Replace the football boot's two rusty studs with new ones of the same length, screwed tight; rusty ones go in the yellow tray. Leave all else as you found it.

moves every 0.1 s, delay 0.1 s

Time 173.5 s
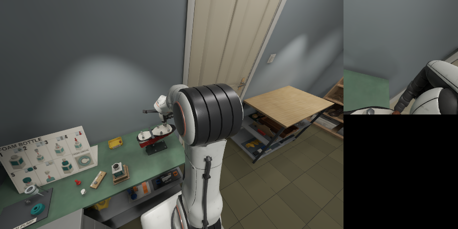C540 R490656410502600500500500600001t522550676i523581678m510564589r486561579l469559572e517536293

R501500500500490502500
R501500500500491501500
R501500500500492501500
R501500500499493501500
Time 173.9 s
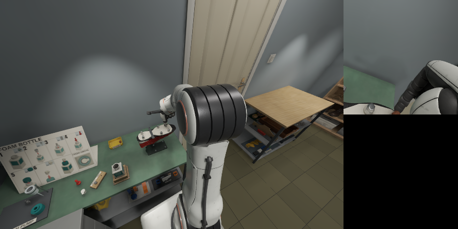C540 R490656410502600501485500599001t522550676i523581678m510564589r486561579l469559572e518536293

R501500500499492501500
R500500500500492501500
R501500500500492501500
R501500500500491501500
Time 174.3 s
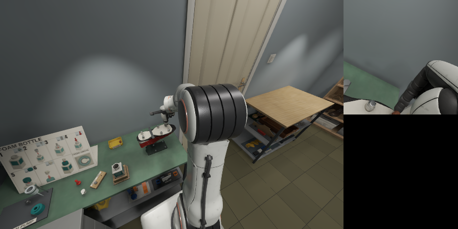C540 R490656410501600500473500596001t522550676i523581678m510564589r486561579l469559572e518537294

R500500500500490502500
R500500500500490502500
R500500500500489501500
R500500500499487501500
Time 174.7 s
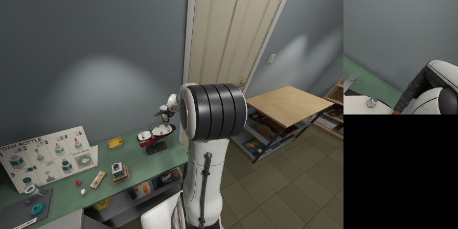C540 R490656410499600500459499591001t522550676i523581678m510564589r486561579l469559572e519537296

R500500500499485502500
R500500500500483502500
R500500500501481502500
R500500499502480502500
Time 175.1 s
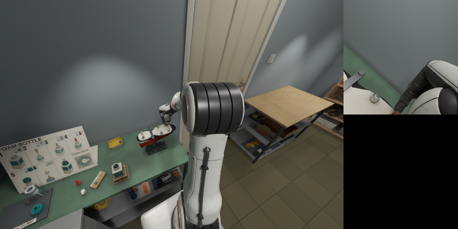C540 R489656410498600500439499579001t522550676i523581678m510564589r486561579l469559572e520538300

R500500499504480502500
R500500499503476502500
R500500499501470502500
R500500500499467501500
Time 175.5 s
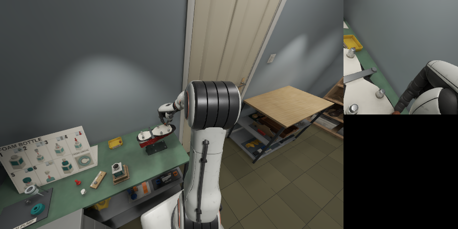C540 R489656410496600504416494554001t522550676i523581678m510564589r486561579l469559572e522541308

R500500500499468501500t502519494i502484494
R500499500499477501500t501509498i501492498
Rt499500500i501500500
R500496499498498500500t499499500i500501500
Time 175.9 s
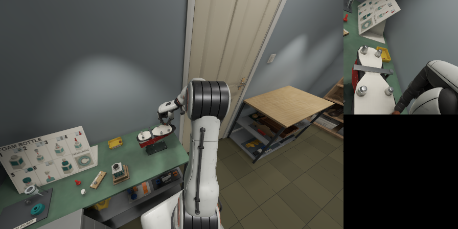C540 R489656410494600503402494517002t523550677i523582678m510564589r486561579l469559572e523546317

R500491499t500499500i500502500
R500486499t500499499i500502499
R500483498t500497500i500503500
R500488498500500500500t500491500i499509500m500500503r500499502l500499502
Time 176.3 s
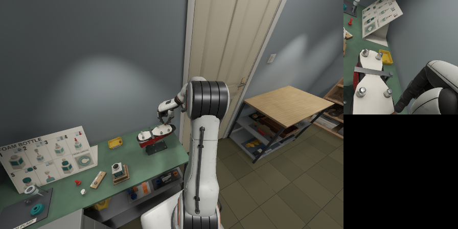C540 R489652410494600501402494517005t522548676i523584677m510564589r486561579l469559572e523545316

R500494499t499490500i498511500m499498510r500497509l501497508
Rm499499507r500498506l501498505
Rm499499509r500496506l501498508
Rm500500503r500500503l500500502
